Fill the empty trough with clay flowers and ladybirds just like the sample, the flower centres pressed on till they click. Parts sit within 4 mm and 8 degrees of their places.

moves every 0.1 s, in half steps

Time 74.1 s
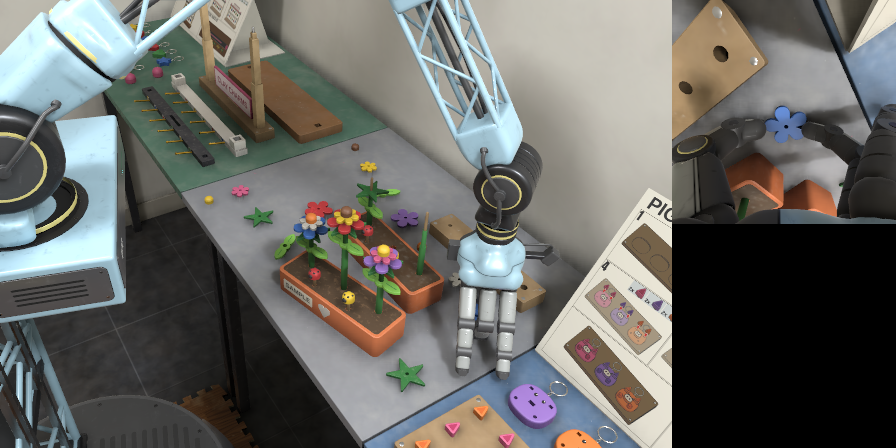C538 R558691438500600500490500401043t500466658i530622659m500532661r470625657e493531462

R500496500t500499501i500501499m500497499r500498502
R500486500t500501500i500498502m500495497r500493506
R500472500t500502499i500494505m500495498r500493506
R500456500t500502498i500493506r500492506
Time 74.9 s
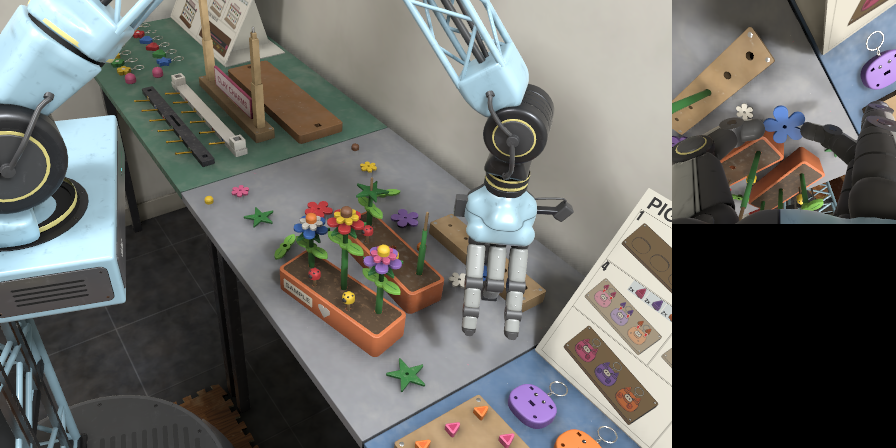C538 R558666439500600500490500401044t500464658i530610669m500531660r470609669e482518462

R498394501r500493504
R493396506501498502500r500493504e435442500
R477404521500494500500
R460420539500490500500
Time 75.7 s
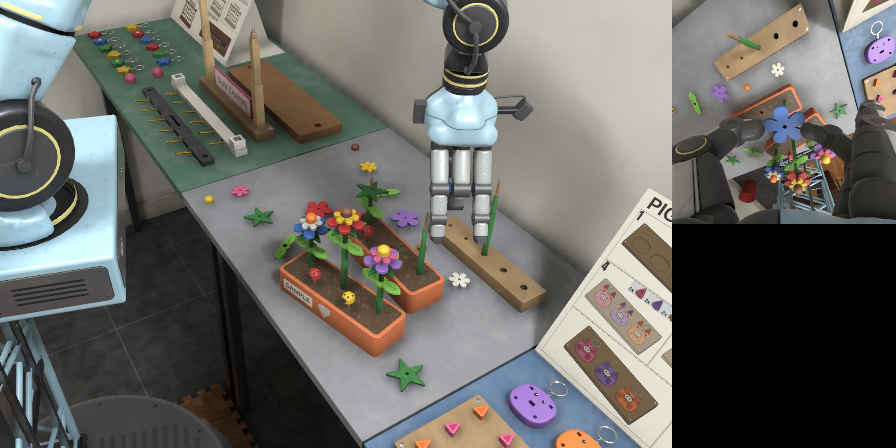C538 R540638456501600500504500400044t500464658i530606672m500531660r470601673e454496463

R420504574501480502500
R420504576501482502500
R422504573501482502500
R424506568500482500500
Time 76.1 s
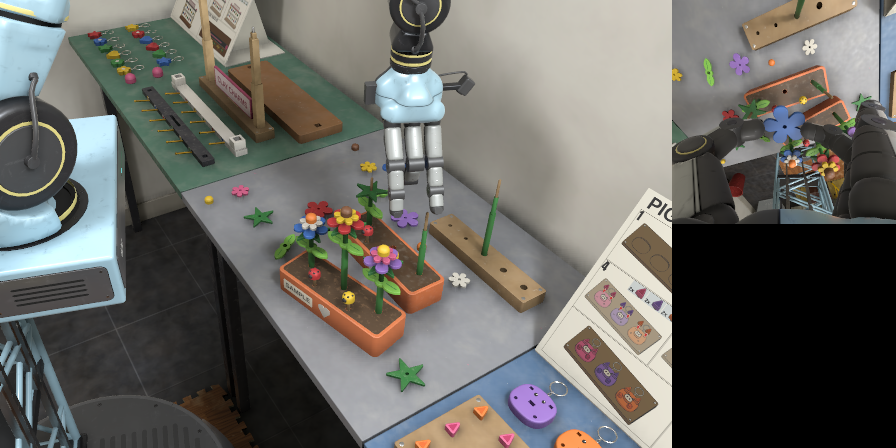C538 R523639472500600500518500402044t500464658i530606672m500531660r470601673e442491464

R441522555500486500500
R460538539501492502500
R480538518501496502500
R493528506
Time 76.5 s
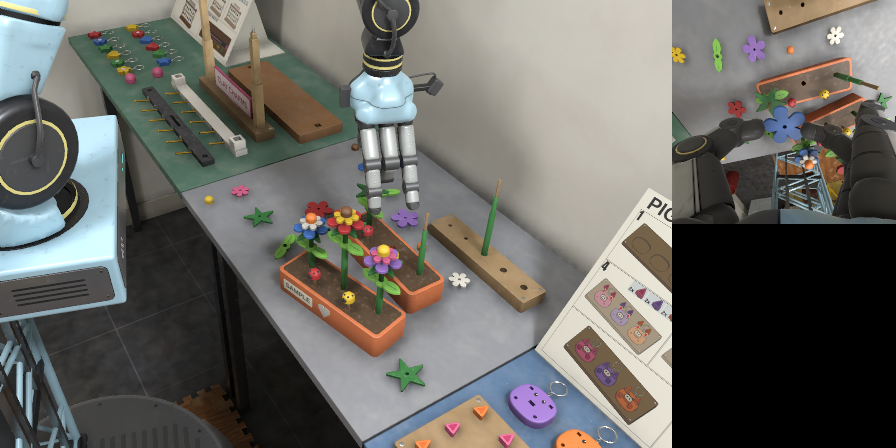C538 R515645479500600500524500403044t500464658i530606672m500531660r470601673e439491467

R498514501
hold
hold
R499502498
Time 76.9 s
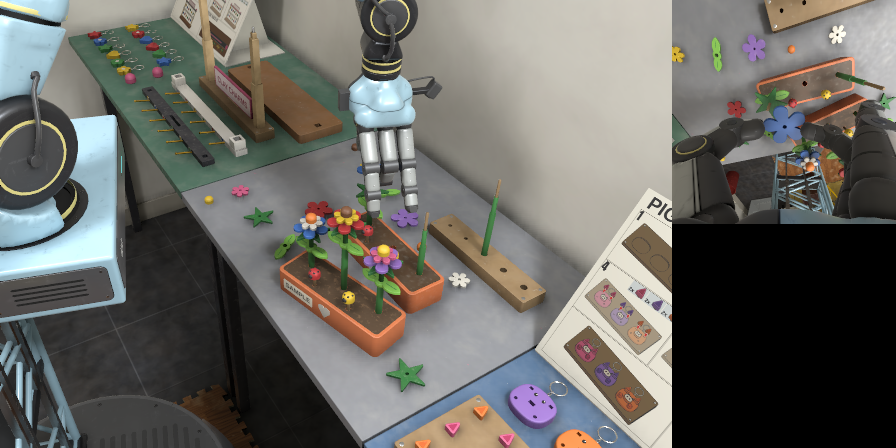C538 R515646479500600500524500403044t500464658i530606672m500531660r470601673e440492468

R500504500
R500508506
R500512515502500499500
R499518525504500499500
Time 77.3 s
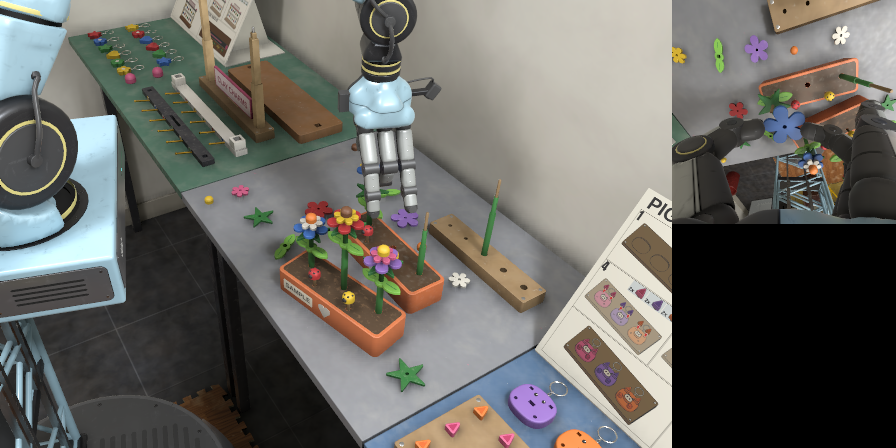C538 R515648481500600501524501403044t500464658i530606672m500531660r470601673e440493469

R498520530504500499500
R499518523
R499514517502500499500
R500510508
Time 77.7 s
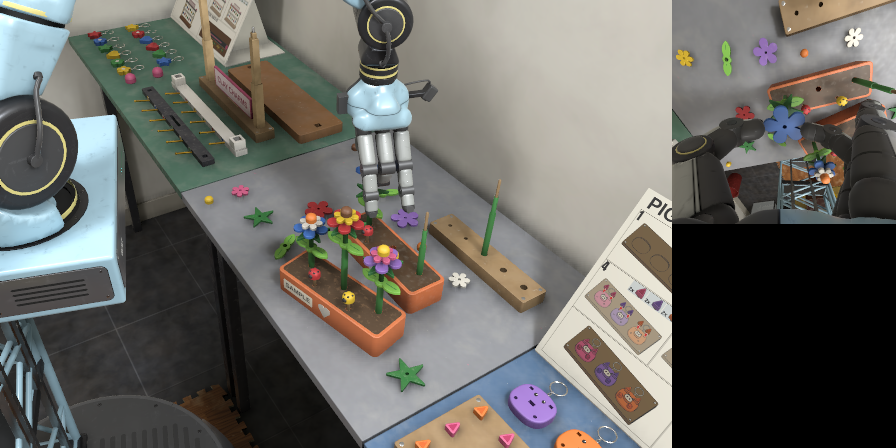C538 R515651486501600502524502403044t500464658i530606672m500531660r470601673e442494471

R501510502502500499500
R499512498
R499512498
R500512500
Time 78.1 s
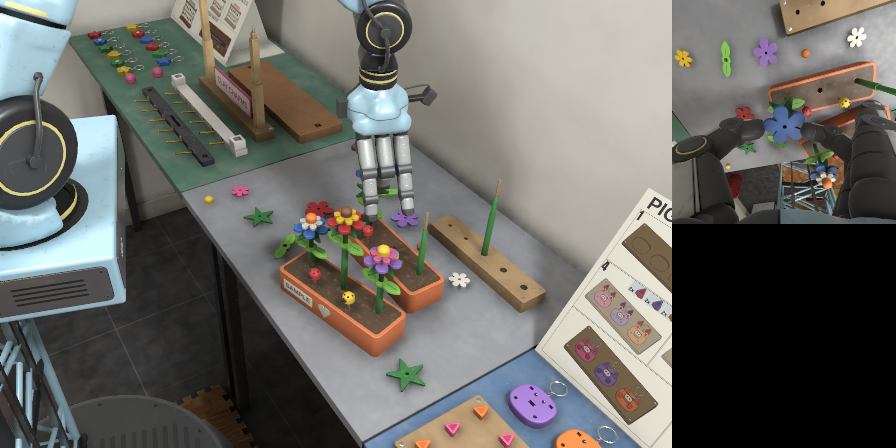C538 R515652486501600503524503403044t500464658i530606672m500531660r470601673e443495471

R500512500
R500512500
R499512498
R500516500
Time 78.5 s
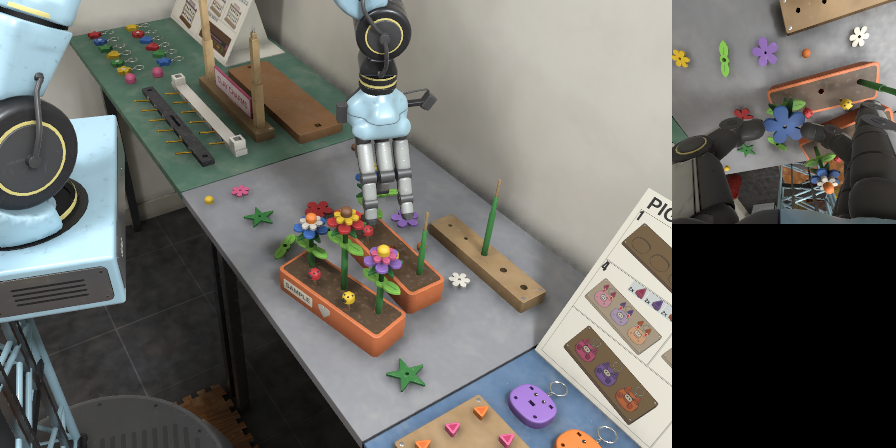C538 R515655486501600503524503403044t500464658i530606672m500531660r470601673e444496472

R500520500
R500522500
R499520498
R499514498
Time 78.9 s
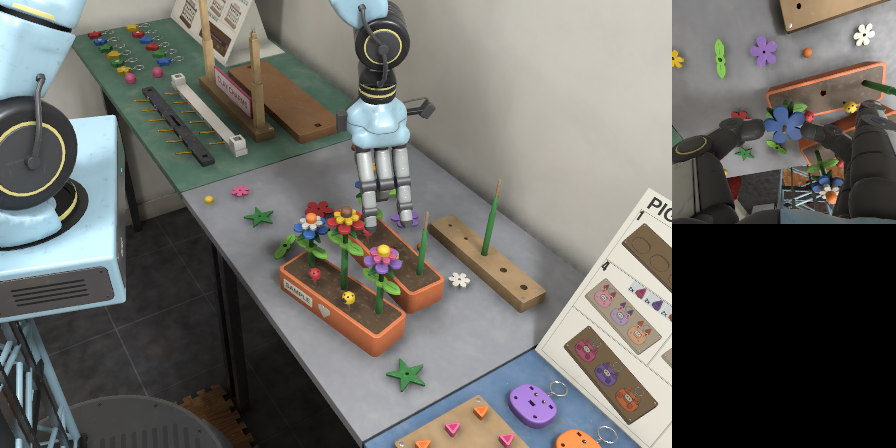C538 R515659486501600503524503403044t500464658i530606672m500531660r470601673e447498473

R500506500
hold
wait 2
R500504500t500501500i500503498m500498500
Rt500499500i500501500m500499500
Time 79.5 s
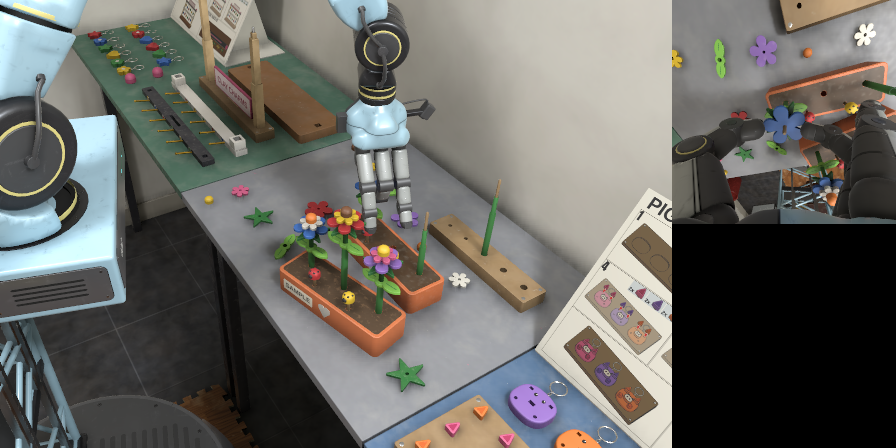C538 R515659486501600503524503403044t500464658i530605672m500531660r470601673e447498473

Rm500501500
Rt500499502
Rt500498504i500504498m500504500r500504498
R500498500t500497505i500511492m500506504r500514492
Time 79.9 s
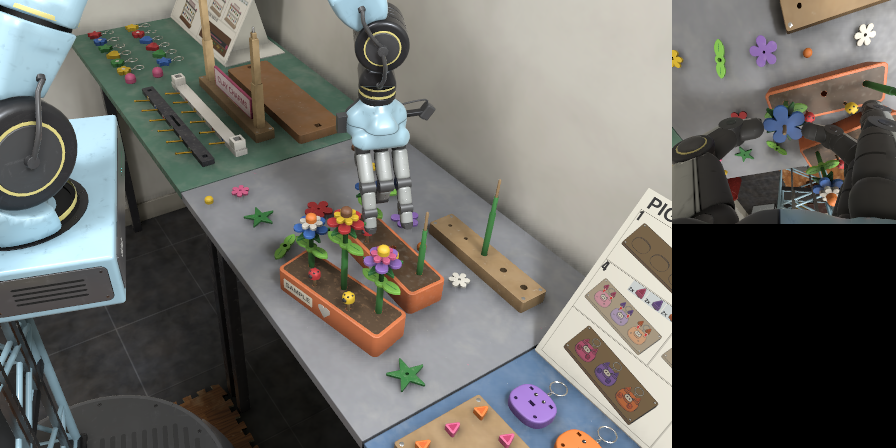C538 R515659486501600503524503403048t500462661i530609670m500533660r470603672e447498473

R500488500t500498503i500511492r500516490
R499476498t500500499i500510492r500513490
R499454498i500509493r500509492
R503432497i500508493r500510492
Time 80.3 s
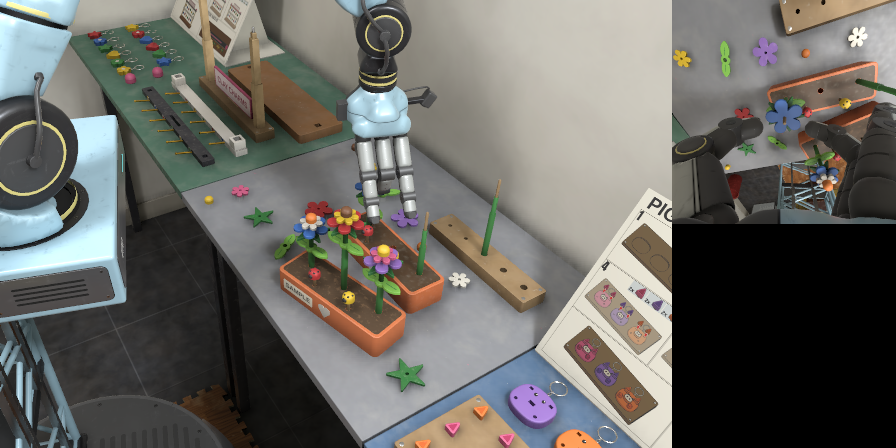C538 R515653486501600503524503403053t500461662i530617663m500537664r470615665e444495471

R517418489500502500500t500499500i500505496r500510491
R537422476499504498500t500501497i500505495m500498497r500507494
R561464461499506496500t500505497m500495496r500504496e500494485
R576512448499508496500i500503497m500495497
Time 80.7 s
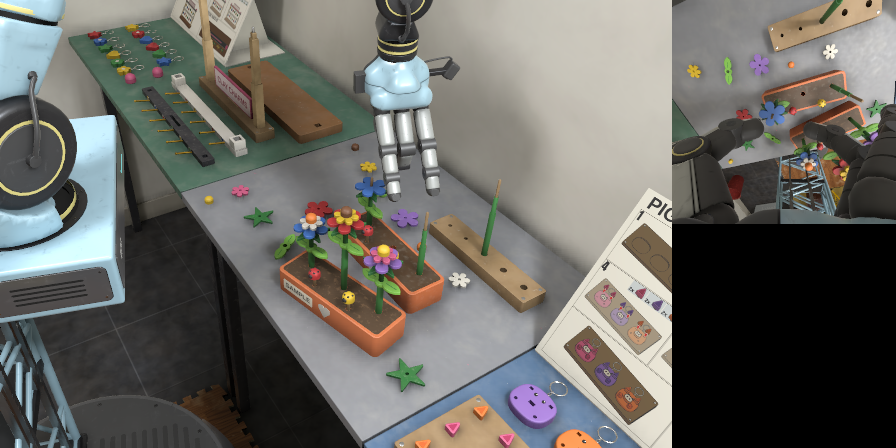C538 R524639479503600503521502402047t500464659i530623658m500534661r470622659e439491466

R586546445499508496500m500496499
R583556444500508494500m500495500
R580558445500508492500t500501500m500495500
R578562447500508492500t500501500
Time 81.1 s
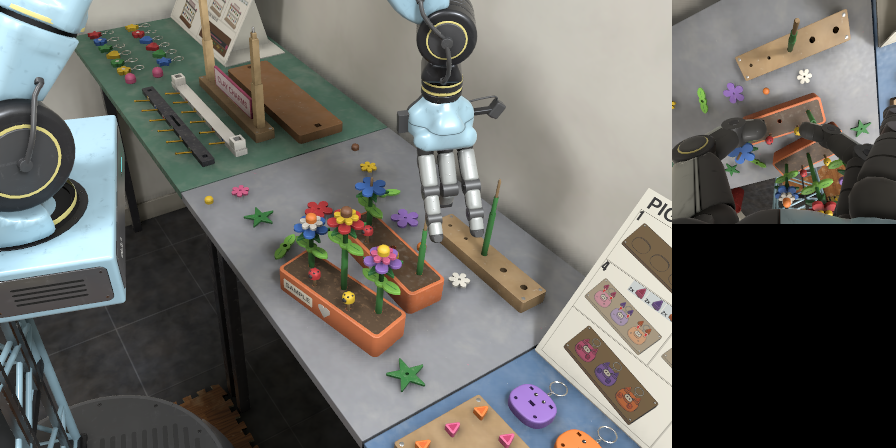C538 R542650468507600502515501401039t500466658i530625657m500528660r470620661e454499468

R570574454498508494500t500504500
R559584459498506494500i500499501m500497499r500504497
R544596472501504496500t500502500i500500501m500500499r500505496
R530602481501504496500m500499500
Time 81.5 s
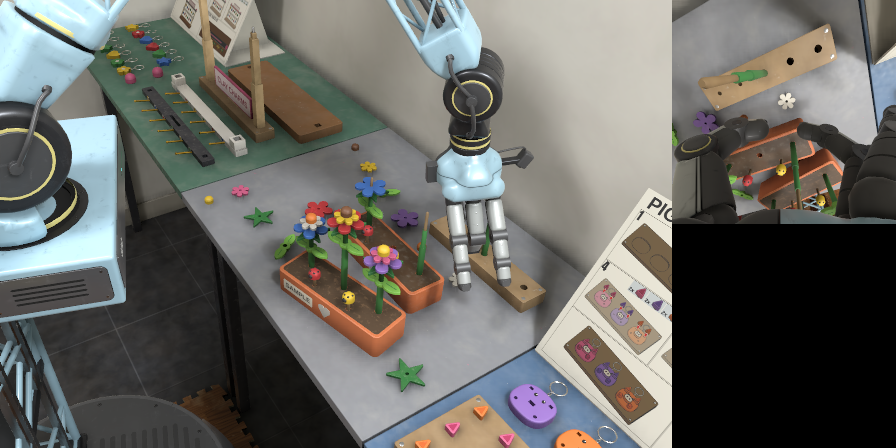C538 R553669460509600501511500401034t500469658i530625657m500527659r470624658e471511468

R514594492t500501500m500501500
R502580499
R498556501i500501499
R499534498
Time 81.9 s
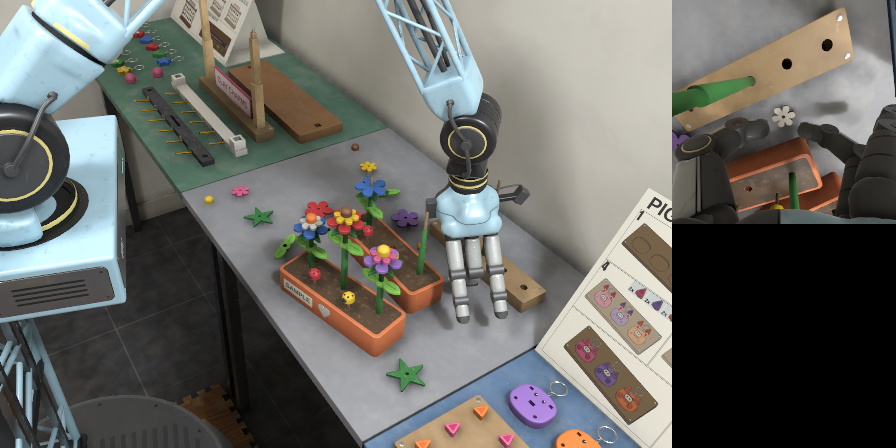C538 R554682459510600501510500401034t500470658i530623658m500527660r470623658e482521468

R500516500
R498506501
hold
hold
R499516498
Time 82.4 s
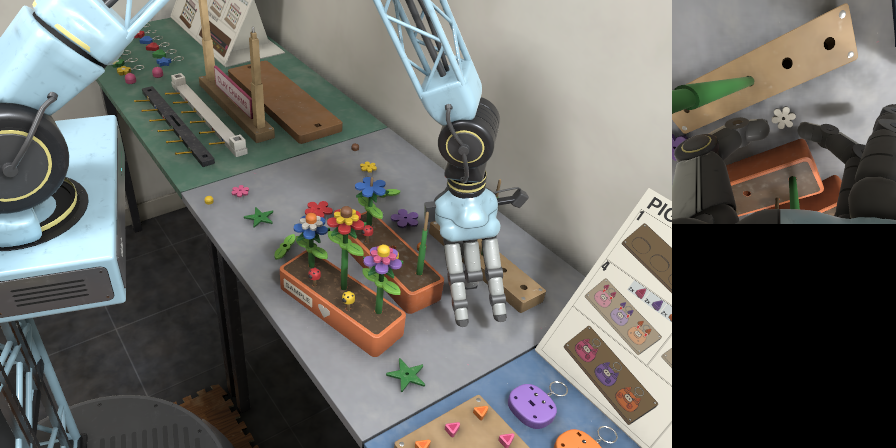C538 R554684459510599501510500401034t500470658i530623658m500527660r470623658e483522467

R499530498
R499534498
R500526500t500502500m500499500
R500516500t500505500m500496500
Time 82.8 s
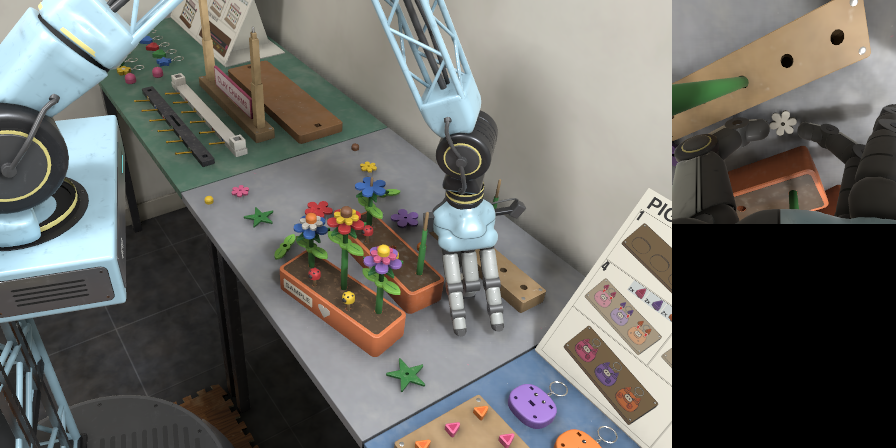C538 R554690459510599501510500401034t500470658i530623658m500527660r470623658e486525467

hold
R500504500t500504500m500496501
Rt500499500m500499500
Rt500501499i500499500m500497499r500499500
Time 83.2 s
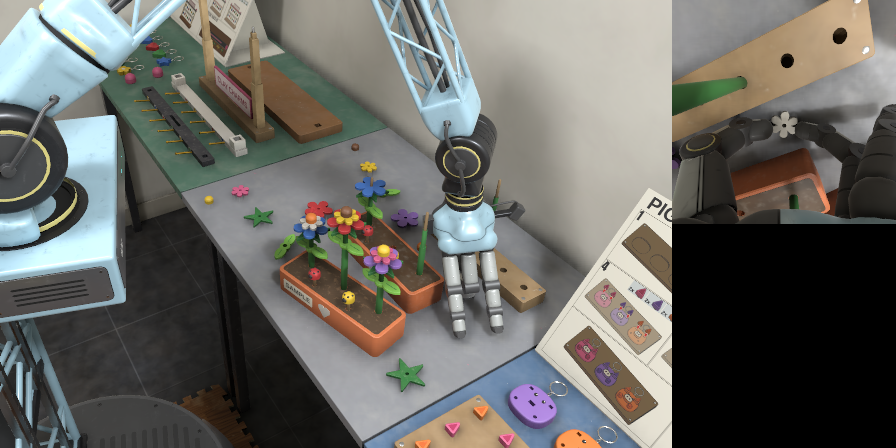C538 R554691459510599501510500401027t500474658i530623658m500524660r470623658e486526467

Ri500495504m500496498r500495504
R500496500t500503499i500493506m500495498r500493506
R499486498i500495504r500495504
R498472499i500497502r500496503
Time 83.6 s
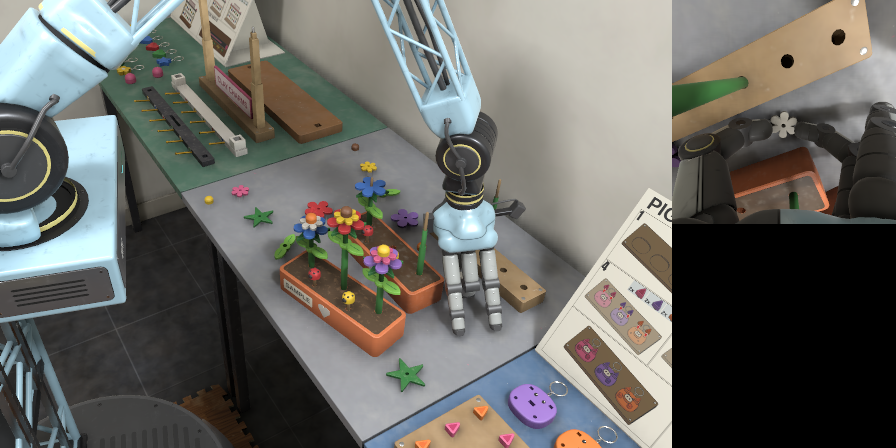C538 R554689459510599501510500401026t500474658i530615666m500523660r470615665e486525467

R496456499i500497502m500495498r500497502
R490432503500496500500i500497502
R483414505500490500500i500496503r500497502
R476414509500480500500i500496503r500496502
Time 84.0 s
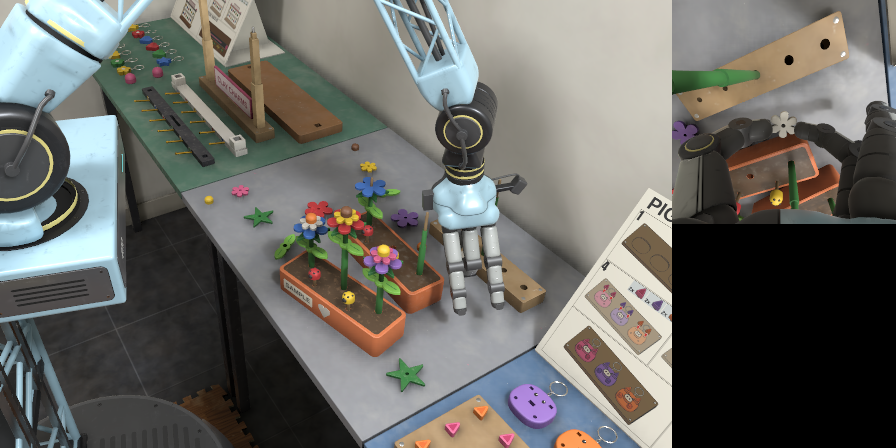C538 R553678459511599501512500401026t500474658i530611668m500523660r470612668e477515466

R469426514498470501500
R467444516499464502500t500504498i500501499r500496502
R468458518501462502500r500494503
R472472517501462502500
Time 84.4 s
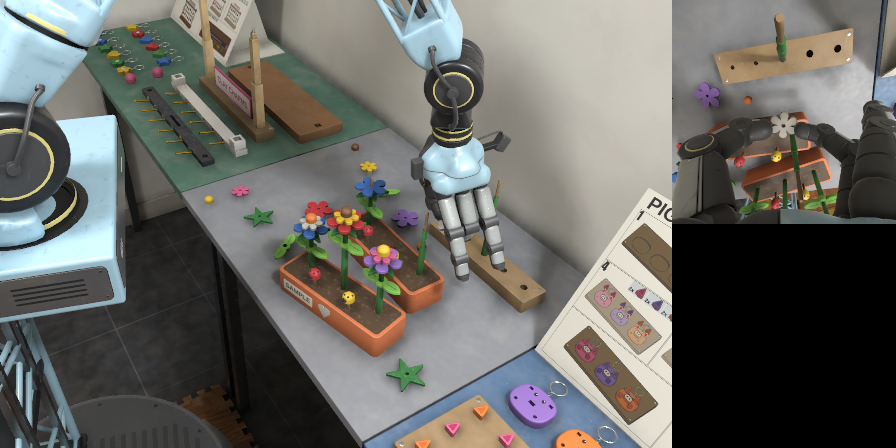C538 R545662463510599504538500407026t500474658i530609669m500523660r470606671e467504462

R472476519500464500500i500498501r500494503
R470480519500464500500
R470482519501464502500i500496502
R472486519501464502500i500496502
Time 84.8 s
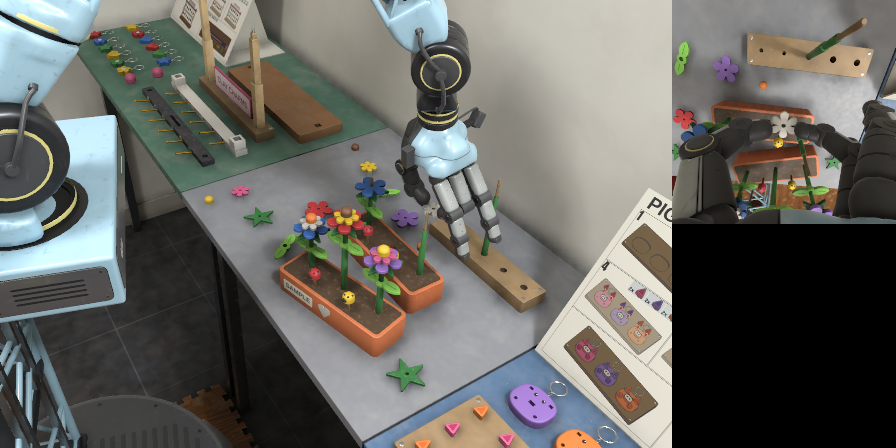C538 R539657467509599506561500421026t500474658i530607670m500523660r470600673e462499457

R473488521501464502500i500496502
R472486519500464500500i500495502
R472486517500464500500
R470486519501464502500
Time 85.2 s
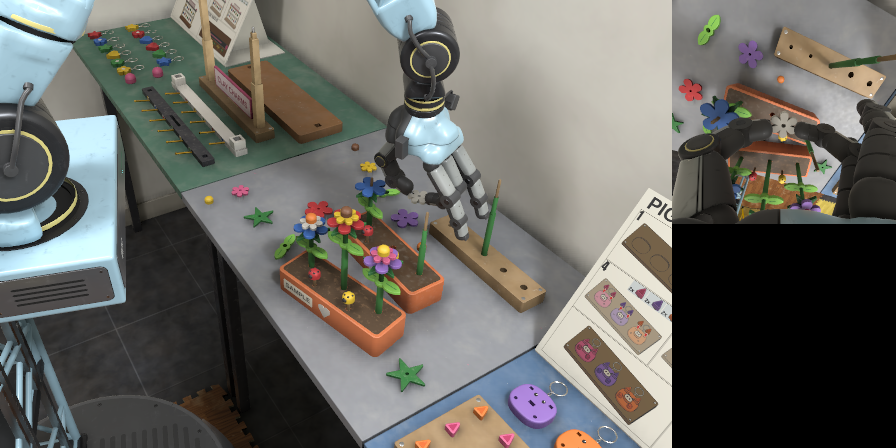C538 R533653471507599508580499440026t500474658i530601673m500523660r470600674e458495454

R470488519501464502500
R472488519502464499500
R472486519502464499500
R472486519501464502500
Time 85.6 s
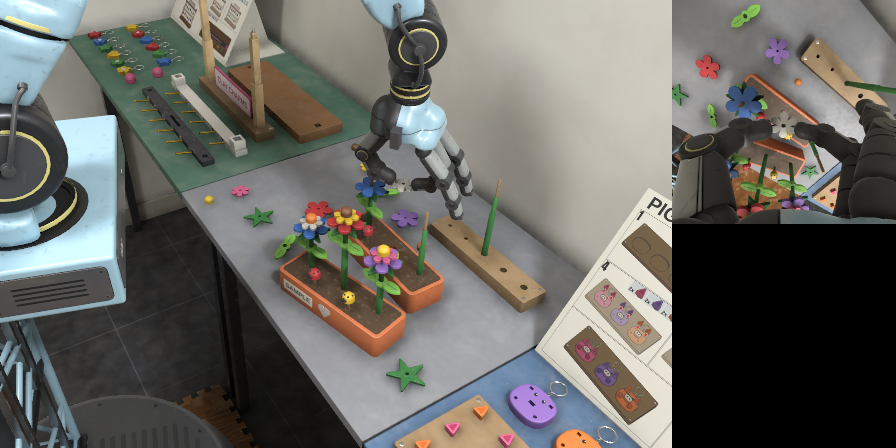C538 R527650475504599510593500464026t500474658i530600673m500523660r470600674e455492450

R472488519501464502500
R472488519500464500500
R474488516500466500500
R477496515500470500500
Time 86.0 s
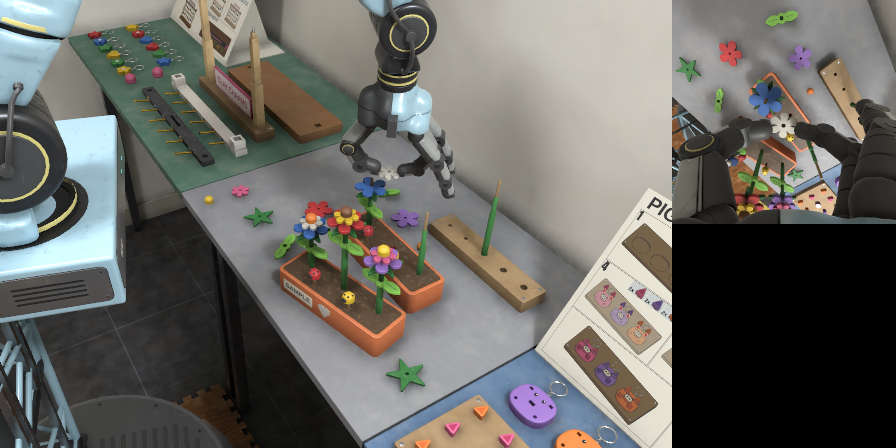C538 R522648479502599510599500487026t500474658i530600673m500523660r470600674e452490448

R481504514501476502500
R488514508501484502500
R493518504500492500500
R498514501
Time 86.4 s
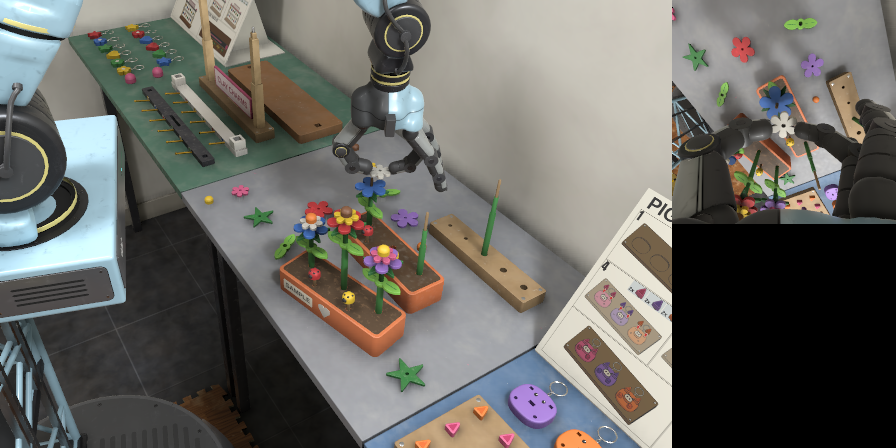C538 R518649481499599510600500503026t500474658i530600673m500523660r470600674e453491447

R500506500
R500502500
hold
R499502502
R494504508500498500500
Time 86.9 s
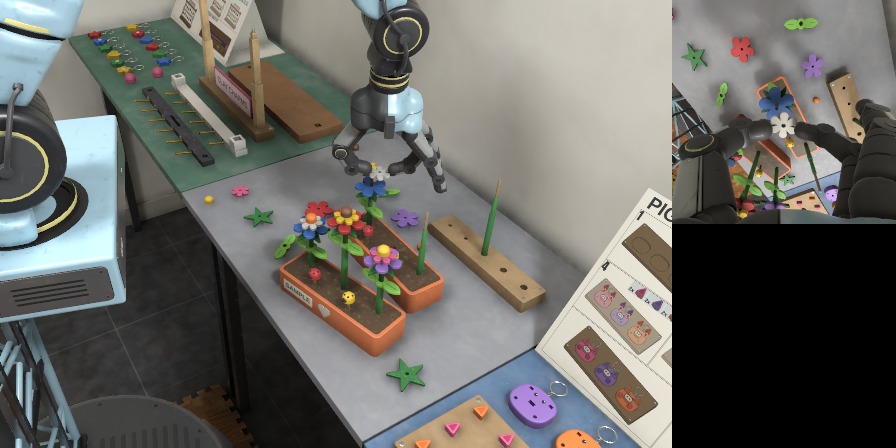C538 R518650482500599510600500503026t500474658i530600673m500523660r470600674e453491448

R488506516499496502500
R486508517499496502500
R489508514501496502500
R494508508
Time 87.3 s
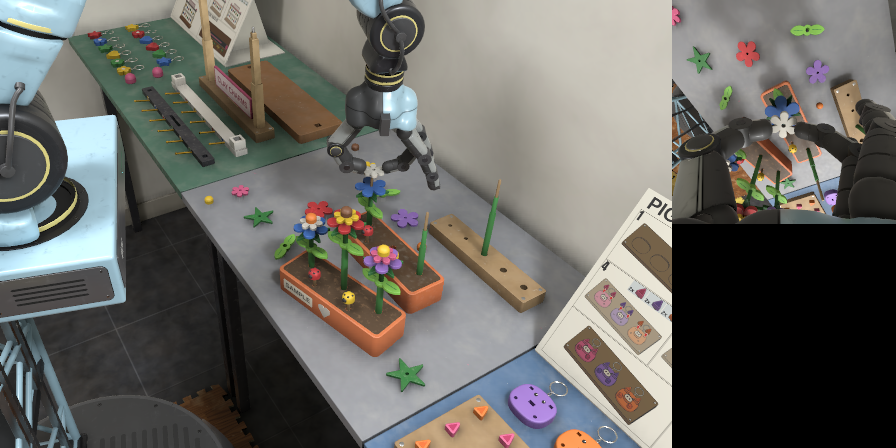C538 R515651485498599510600501506026t500474658i530600673m500523660r470600674e453491449

R499510502
R500512500
R500512500
R500512500
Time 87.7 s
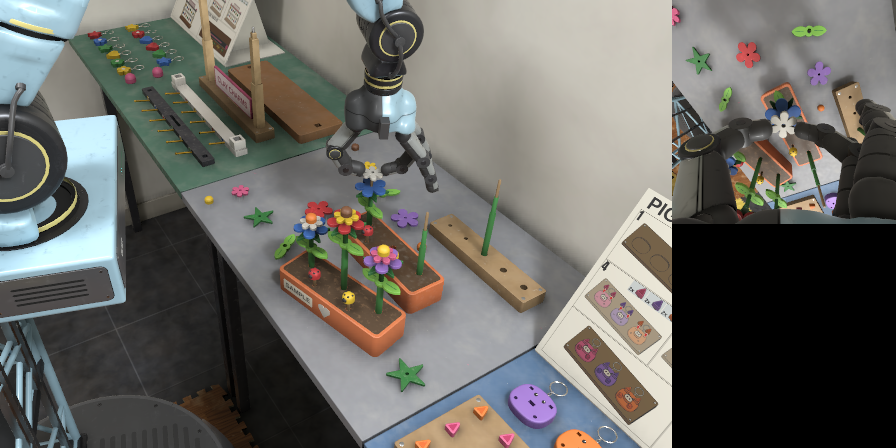C538 R515652485498599510600502506026t500474658i530600673m500523660r470600674e455492450

R500512500
R500510500
R500510500
R500514500
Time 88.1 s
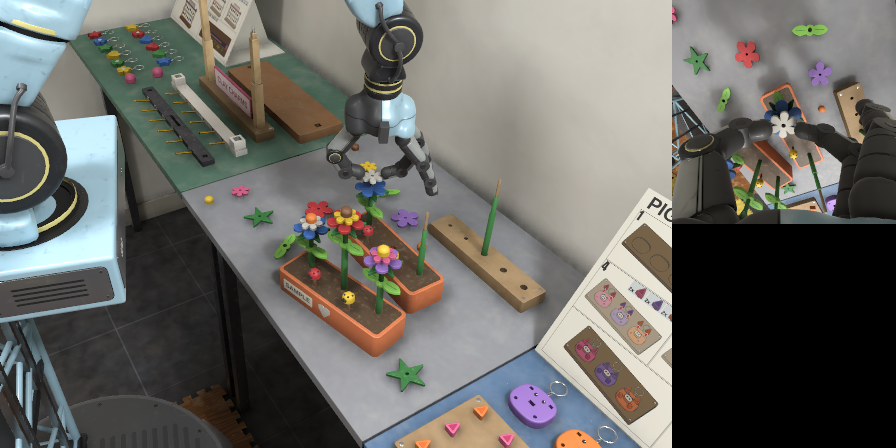C538 R515654485498599510600502506026t500474658i530600673m500523660r470600674e456493450

R499520498
hold
R500506500
hold
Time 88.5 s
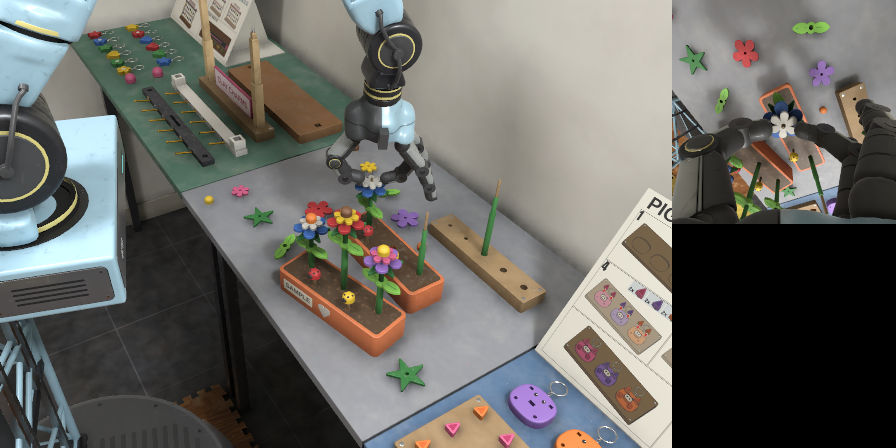C538 R515657485498599510600502506026t500474658i530600673m500523660r470600674e458494451

hold
hold
R500504500t500503499m500496499
Rt500501500m500499500
R500504500t500499500m500501500
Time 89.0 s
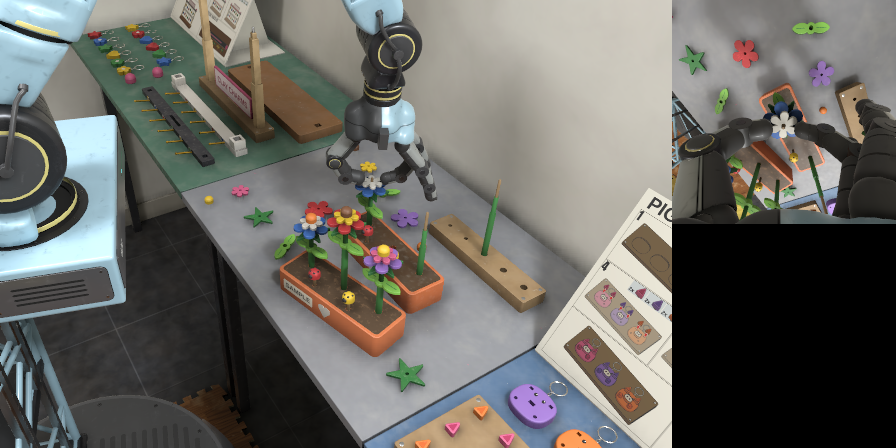C538 R515657485498599510600502506026t500474658i530600673m500523660r470600674e458494451

hold
R499500498t500498500m500501500
R500496500t500497500i500510494m500504500r500510494
R500488500i500514491r500517490
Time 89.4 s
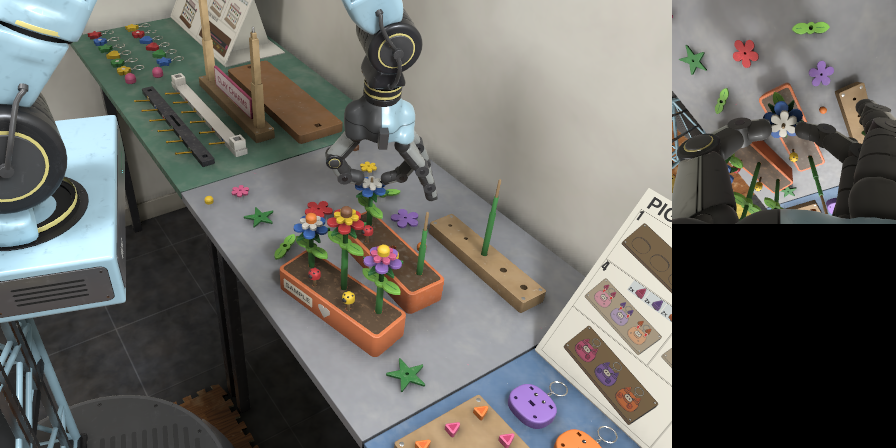C538 R515656485498599510600502506029t500472658i530602672m500525660r470602673e457494451

R500480500500498500500i500515491r500519488
R504474499500490500500i500511493r500513490
R510472499500480500500i500509494r500508493
R516482497502470499500i500507494r500504496e492490486
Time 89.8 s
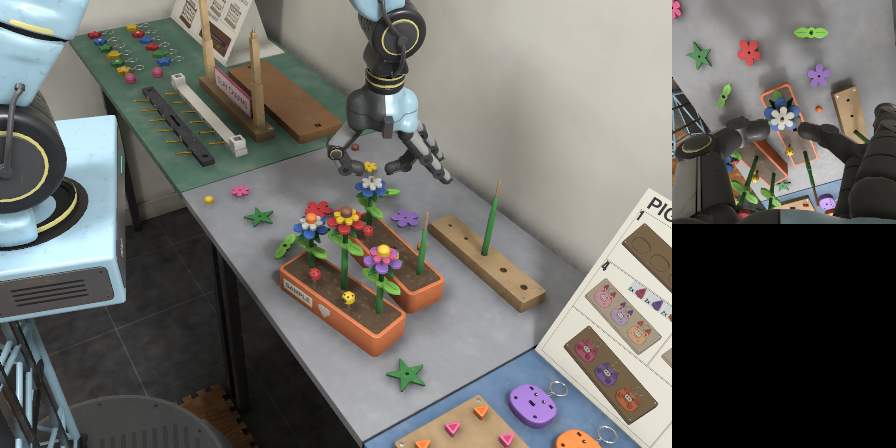C538 R516651485497599510599501513034t500471658i530620661m500527660r470619662e455492449

R518494497502466499500t500503500i500505495m500498500r500506495
R520504496502464501500t500505500i500502498m500495500
R520508498502462501500t500505500m500495500
R518510499502462501500t500504500m500495500
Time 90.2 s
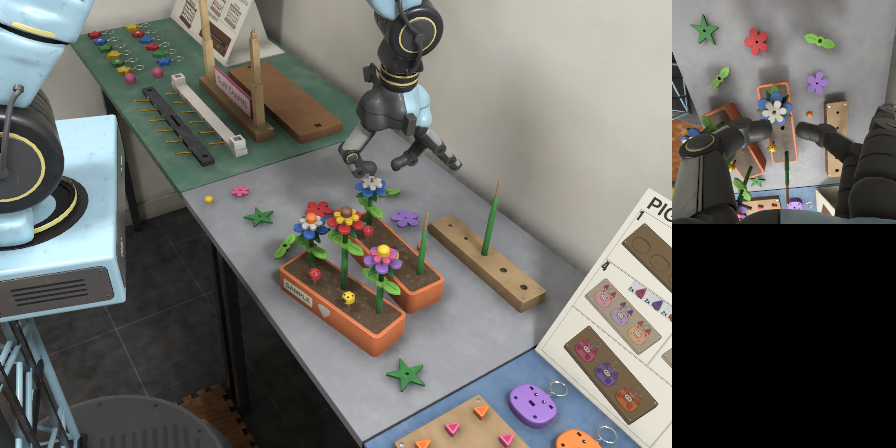C538 R520650485494599511592501539026t500474658i530621660m500524660r470624658e459493446

R516514499502464501500t500500499m500498499r500501499
R518516497502464501500t500503498i500500499m500492497r500498502
R518514497502464501500t500501500i500503497m500499500r500501499
R518514499502464499500t500501499i500503497m500497499r500501499
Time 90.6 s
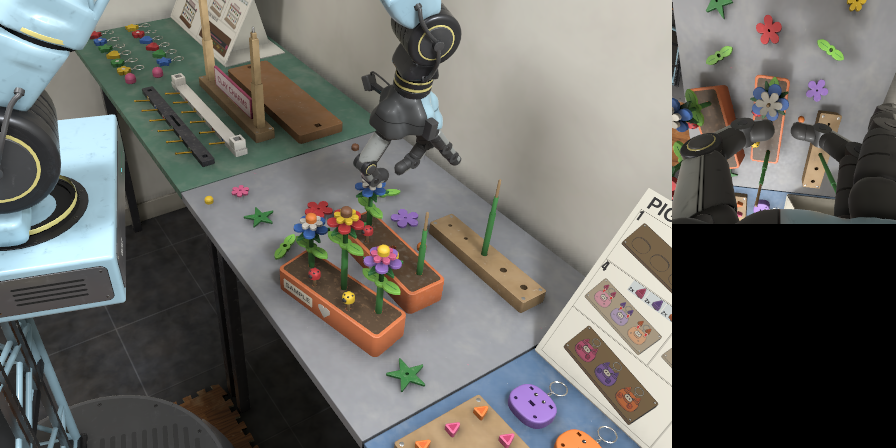C538 R524653484490599510578502563019t500476657i530619662m500518659r470623659e465497444

R518514499502464499500t500500501i500503497m500503502r500502498
R518516497502464501500i500503497r500502498
R520516498502464501500i500503497
R520516498502464501500i500506494m500501500r500503497
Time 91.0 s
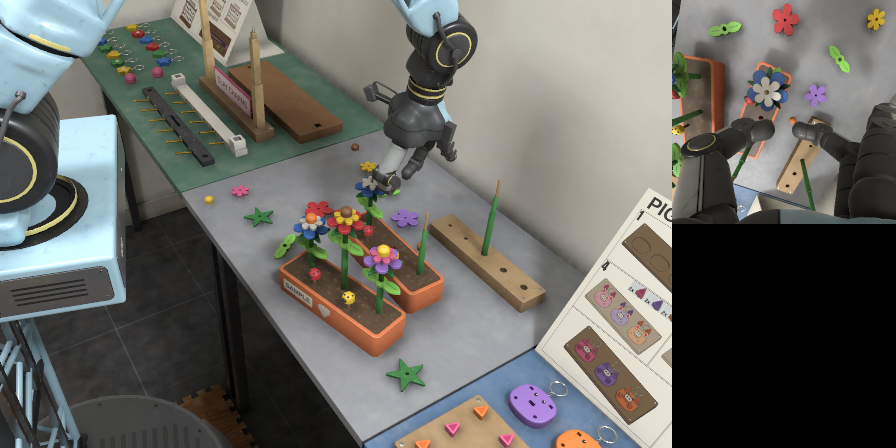C538 R528656484487599508558501582021t500476658i530618663m500521660r470622659e471501442

R516516499502464501500i500507494
R518518497501464502500
R518520499501464502500i500505496
R518522499501464502500i500502498
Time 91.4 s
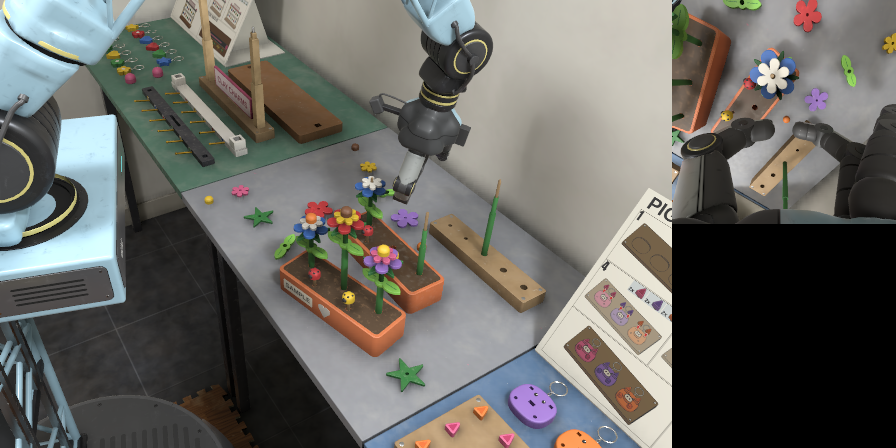C538 R531659483484599505533501594021t500476658i530624658m500521660r470622659e478505441

R518522499501464502500i500501499
R518524499502464501500
R518528499502464501500
R518530497501464502500
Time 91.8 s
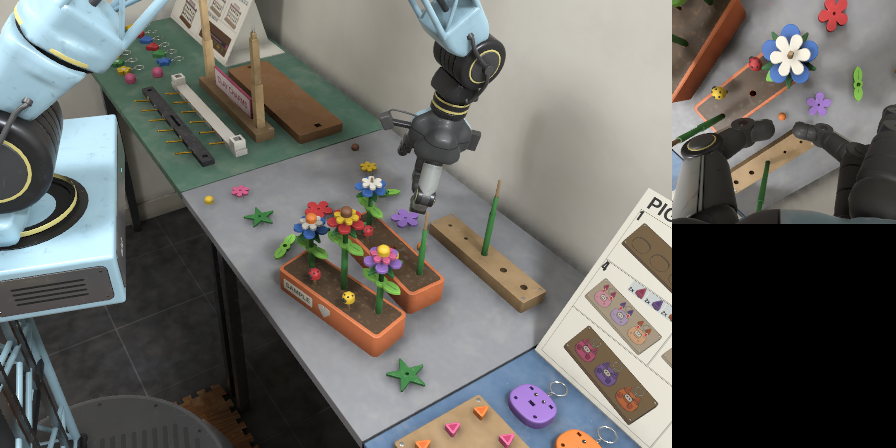C538 R535664483481598501507500600021t500476658i530624657m500521660r470622659e484511440

R516534499501462502500
R517544501501464502500
R516552497501466502500
R514560498500472500500
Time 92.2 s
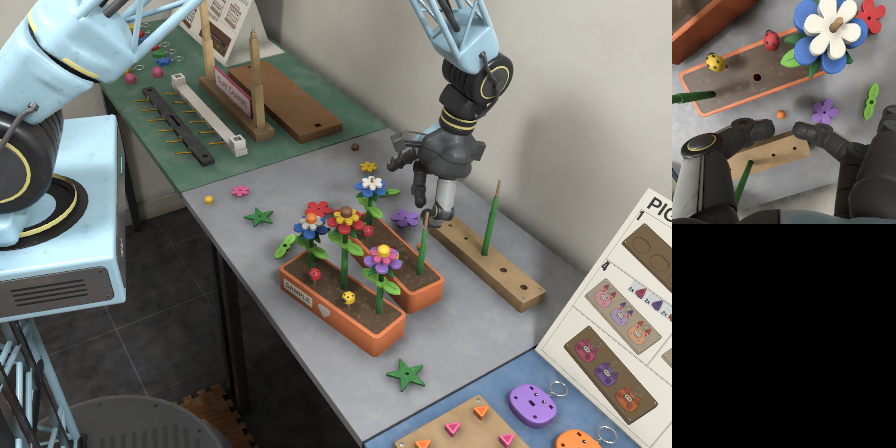C538 R538671483480598497483500599021t500476658i530624657m500521660r470622659e492519441

R510562499500480500500
R504550501
R500532500
R498516501499500498500
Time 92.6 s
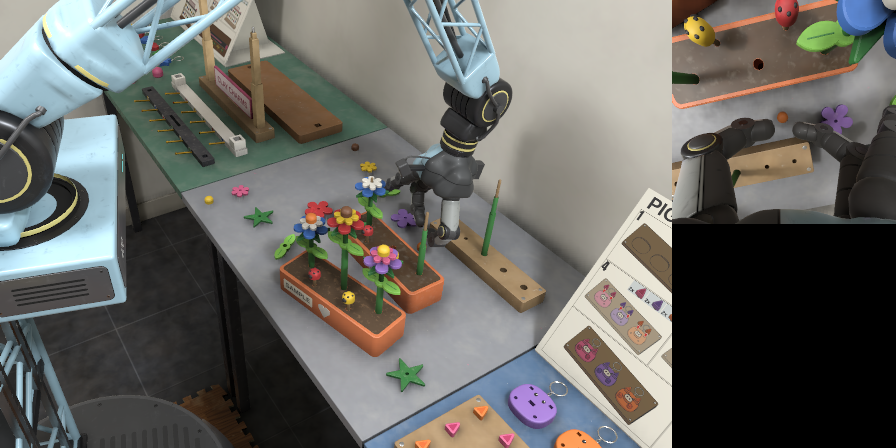C538 R540682482479598494471500596021t500476658i530624657m500521660r470622659e497527443

R500506500
hold
hold
R499510498
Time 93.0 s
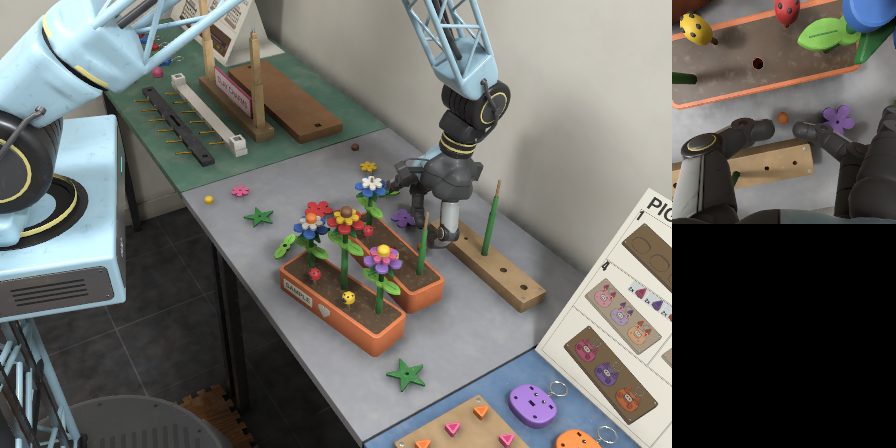C538 R540683482480598494471500596021t500476658i530624657m500521660r470622659e497527443

R499522498
R499530498
R498532501
R498526501
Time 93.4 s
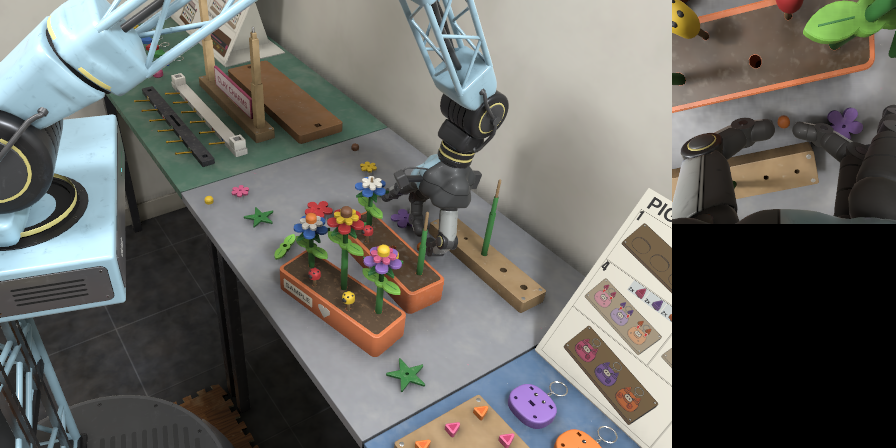C538 R540688482480598494471500596021t500476658i530624657m500521660r470622659e499530444

R500518500t500502500m500498500r500503498
R502510499t500505500m500495500
Rt500505500
R500504500t500504500m500495500
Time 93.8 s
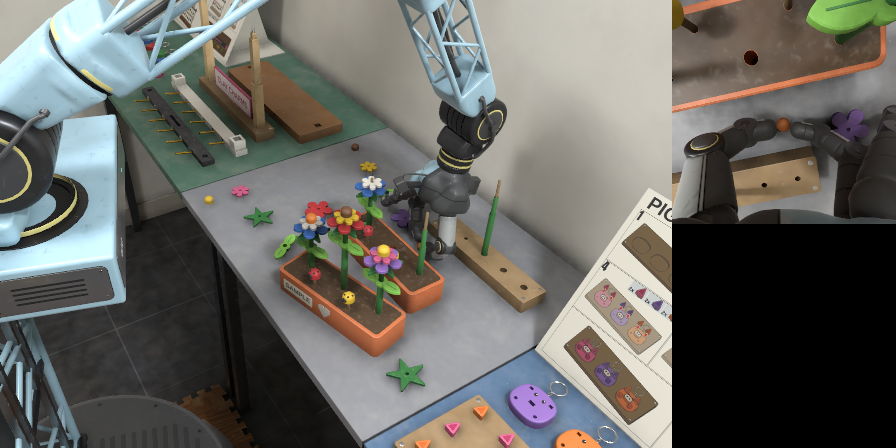C538 R540691482480598494471500596014t500480658i530624657m500517660r470624657e500532445

Rt500504500m500495500
Rm500495500
R499500498t500500499m500499499
R499496498t500501498i500498502m500496497r500497503
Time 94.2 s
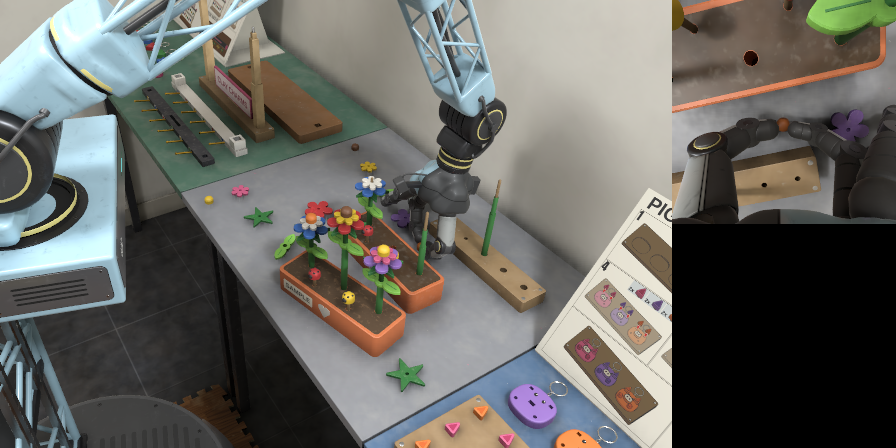C538 R540691482480598494471500596010t500481659i530624657m500515661r470625657e500532445

R500486500t500503497i500493506m500493496r500493506
R503468503t500504497m500493496r500493506
R505450503500498500500t500505497i500492506m500492496r500492506
R502426506500496500500i500492506r500492506
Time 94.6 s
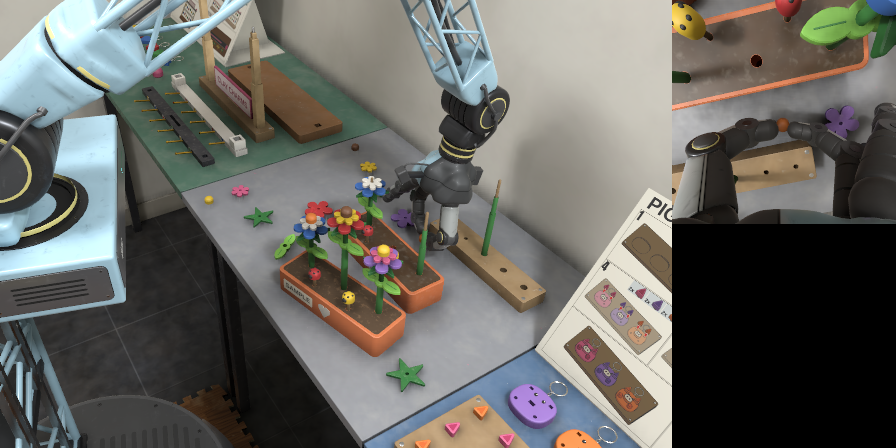C538 R541684482480598494470500595010t500481658i530617663m500514660r470617663e497527443

R490406507500492500500i500492506r500492506
R469396509500488500500i500492505r500492505
R450400509501484502500i500492505r500492505
R434412509499480502500i500493504r500492505e423422494
